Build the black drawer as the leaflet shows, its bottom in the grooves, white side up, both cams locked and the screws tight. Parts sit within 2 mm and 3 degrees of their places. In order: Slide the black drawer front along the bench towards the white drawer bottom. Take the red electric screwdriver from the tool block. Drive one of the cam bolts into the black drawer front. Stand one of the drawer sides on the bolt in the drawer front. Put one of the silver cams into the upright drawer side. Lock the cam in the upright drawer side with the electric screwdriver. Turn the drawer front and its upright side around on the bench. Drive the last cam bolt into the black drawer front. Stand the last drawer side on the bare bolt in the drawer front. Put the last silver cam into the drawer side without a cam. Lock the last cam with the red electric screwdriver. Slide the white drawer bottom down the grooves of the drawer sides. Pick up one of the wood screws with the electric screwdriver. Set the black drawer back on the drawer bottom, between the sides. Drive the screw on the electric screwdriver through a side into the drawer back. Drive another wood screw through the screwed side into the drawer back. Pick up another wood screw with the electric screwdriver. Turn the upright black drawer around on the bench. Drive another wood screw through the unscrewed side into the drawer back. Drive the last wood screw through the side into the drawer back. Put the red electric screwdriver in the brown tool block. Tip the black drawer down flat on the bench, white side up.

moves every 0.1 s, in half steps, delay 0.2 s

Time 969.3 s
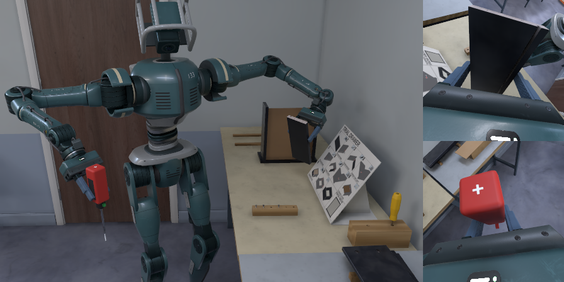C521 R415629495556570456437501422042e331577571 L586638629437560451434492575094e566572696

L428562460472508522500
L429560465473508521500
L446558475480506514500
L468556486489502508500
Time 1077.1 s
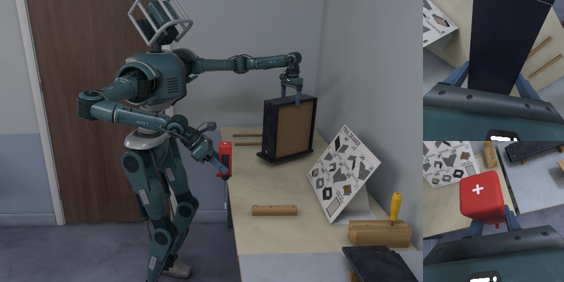C521 R509629540572570500498501400042e396577555 L596619715499600500438500578094e535580758

L497490500500440500500
L498490501500438500500
L497490500500438500500
L497490500502440499500
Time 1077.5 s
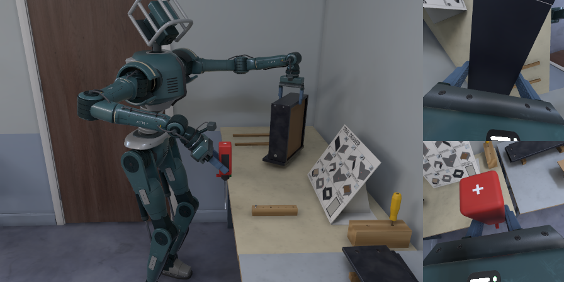C521 R509630540572570500498501400042e396577555 L596619715499600500409500541094e535580758

L497490500502440499500
L498490501503438500500
L497490502501438502500
L496488501500440500500
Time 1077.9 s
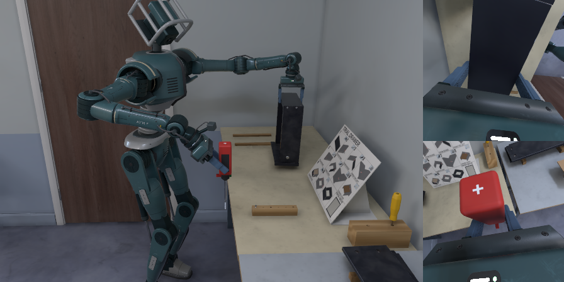C521 R509630540572570499498501400042e396577555 L596619715500600500400500495094e535581757

L497488500500440500500
L499490498502438499500
L497492500503438500500
L497490500502440499500
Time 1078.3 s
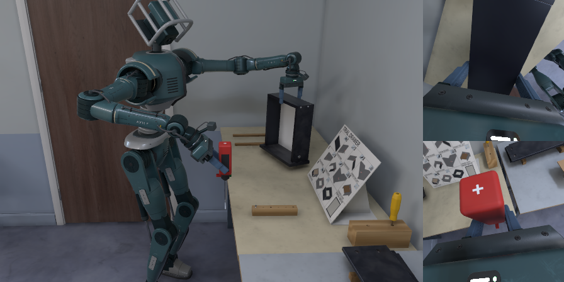C521 R509629540572570499498501400042e396577555 L596619715500600500414500450094e535581757

L498488501500440500500
L498490501500438500500
L496490501501438502500
L496490501501440502500
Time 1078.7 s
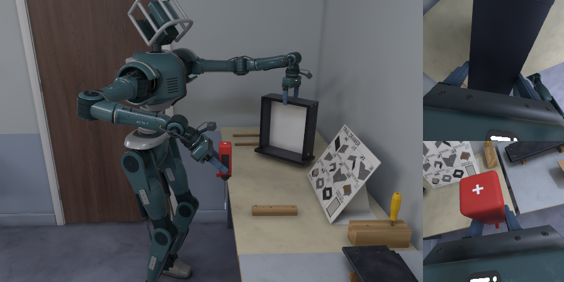C521 R509629540572570499498501400042e396577555 L596619715500600500446500416094e535582757

L497488500501438502500
L497490500500438500500
L497490500500440500500
L499490496500442500500
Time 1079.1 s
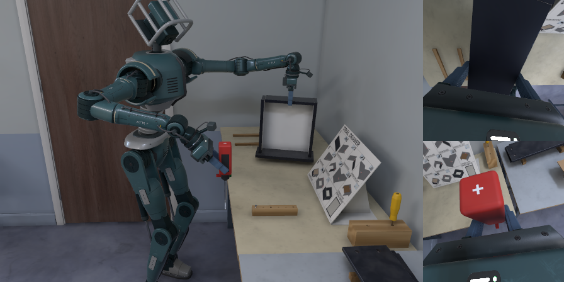C521 R509630540572570499498501400042e396577555 L596619715500600500490500400094e535582757

L512490472501464502500
L524492444
L531494426
L530500432
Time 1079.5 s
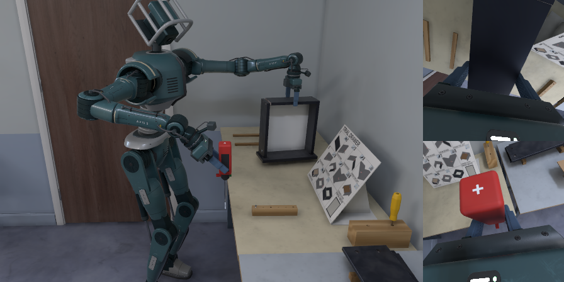C521 R509629540572570499498501400042e397577555 L599619710499600501519501402094e537581749

L520512456
L508522480
L499520498
L497508502
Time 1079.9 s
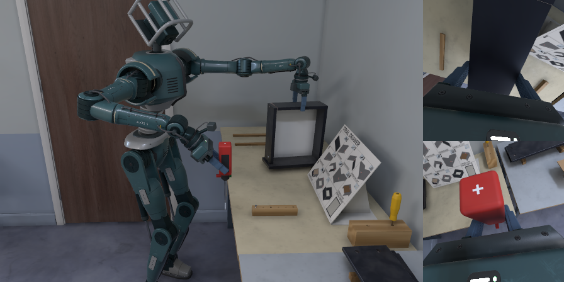C521 R509630540572570500498501400042e396577555 L604623699500600500518500402094e538580736

L496500501
L496502501
hold
hold
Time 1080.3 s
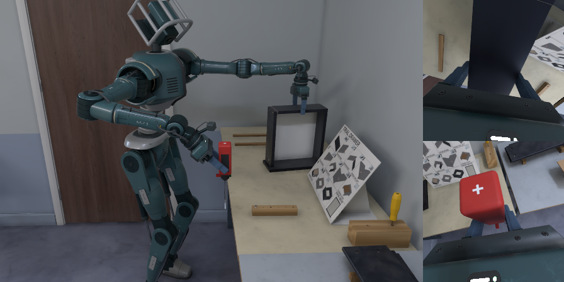C521 R508629540572570500498501400042e396577555 L603625699501600501518501402094e538581736

L500502503
hold
hold
hold
L500498503
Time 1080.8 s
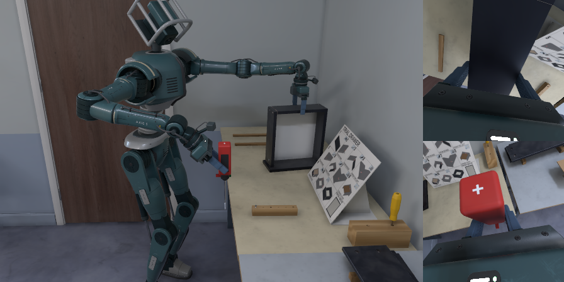C521 R508630540572570500498501400042e396577555 L603625699501600501518501402094e538581736

L500494503
L498494501
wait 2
R515468528493486500500
R532440556485472503500
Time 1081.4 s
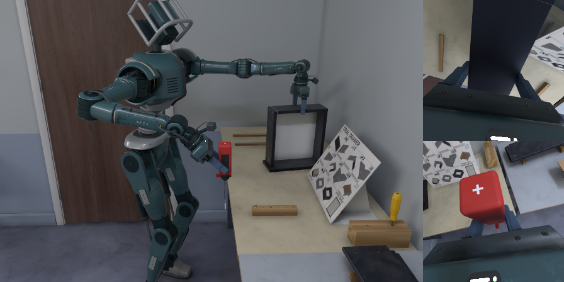C521 R509630540572570500498501400042e397577555 L604625699501600501518501402094e538581736

R541428572482468503500
R538432571482468503500
R534434569481466501500
R533436567481466501500
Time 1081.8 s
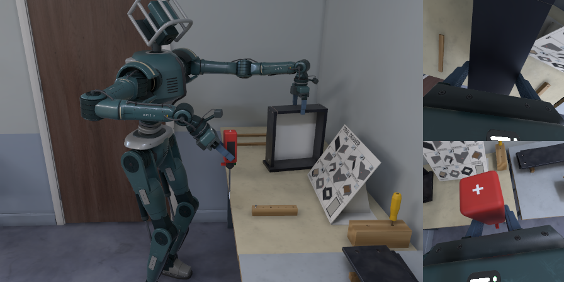C521 R515618551570571506516492402042e403577553 L604625699501600501518501402094e538581736

R530442567481468501500
R528444568482468498500
R525446566482468498500
R523448567482468498500e549482500
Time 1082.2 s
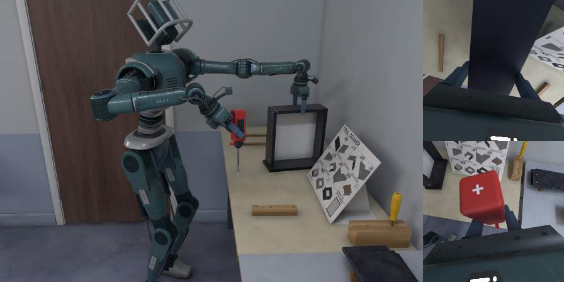C521 R522606565567574512540479411042e413576552 L604625699501600501518501402094e538581736

R522452565480468497500
R519456565480468497500
R519460565480468497500
R515462563480468497500
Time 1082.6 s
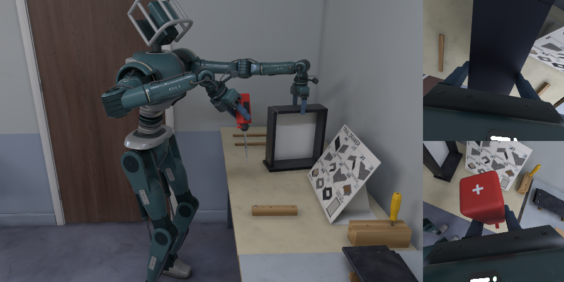C521 R528596579564575517559466427042e423573552 L604625699501600501518501402094e538581736

R512464562479468495500
R512468562479470495500
R512472562481470494500
R509476562481468494500
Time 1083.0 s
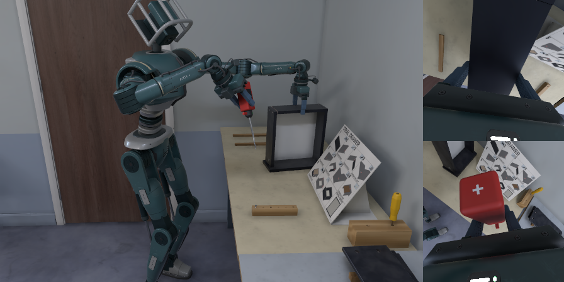C521 R531588593561576521573455448042e433570553 L604625699501600501518501402094e538581736

R507480561480468492500
R505482560480470492500e536478513
R504486558480470492500
R502488558480470492500
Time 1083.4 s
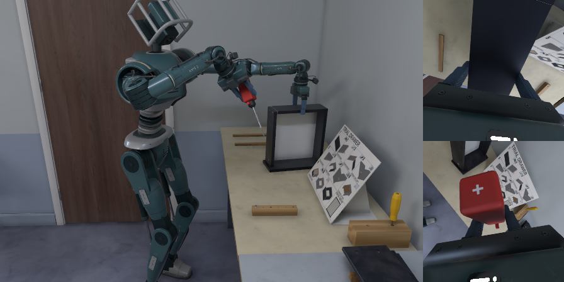C521 R534584606560577523580446474042e442566555 L604625699501600501518501402094e538581736

R500492559480470492500
R499494557480470492500
R499498557480470489500
R498502556480472489500
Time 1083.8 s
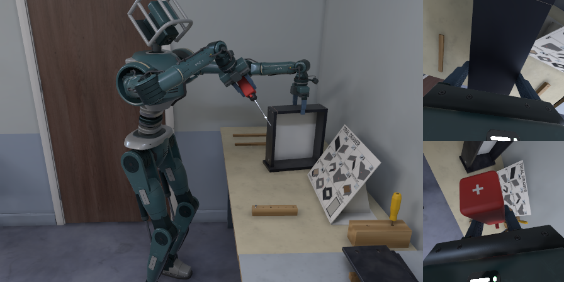C521 R535582618558577524580440500042e450564558 L604625699501600501518501402094e538581736

R496506554480472489500
R494510553480470489500
R494514553480470489500
R492516555480470489500e527492518
